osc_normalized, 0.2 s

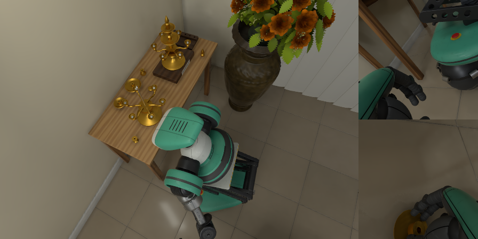R 220 -327 42, -20 25 -95, 48 -81 -32, 31, tips 14 30 126, 25 74 128, 2 78 129, -10 40 66, -21 39 59. L 89 508 364, 5 -26 -97, -48 84 -25, 24, tips 14 -27 124, 24 -66 125, 7 -66 125, -10 -40 66, -22 -40 60. Base. Camera 9 375 2022, 21 -40 -89, -95 -31 -9

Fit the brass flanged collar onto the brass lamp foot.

[-0.002, -0.005, 0.004, 0.000, 0.000, 0.000, 0.67, 0.000, 0.000, 0.000, 0.000, 0.000, 0.000, 0.000, 0.000, 0.000, 0.000, 0.000, 0.000, 0.000, 0.000, 0.000, 0.000, 0.000, 0.000, 0.000, 0.000, 0.000, 0.50, 0.000, 0.000, 0.000, 0.000, 0.000, 0.000, 0.000, 0.000, 0.000, 0.000, 0.000, 0.000, 0.000, 0.000, 0.000, 0.000, 0.000, 0.000]
